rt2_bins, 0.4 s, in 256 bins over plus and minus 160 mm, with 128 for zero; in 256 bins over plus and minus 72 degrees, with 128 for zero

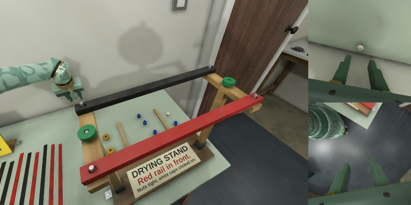R 325 -300 1163, -1 -1 -100, 95 -32 0, 40. L 660 419 880, 28 17 -94, -50 86 0, 36. Base. Head 2 44. Camera 164 4 1339, 72 3 -69, 4 -100 0

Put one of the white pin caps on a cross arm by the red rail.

0 128 128 128 128 128 128 163 130 132 116 128 127 127 172 128 128 128 128 128
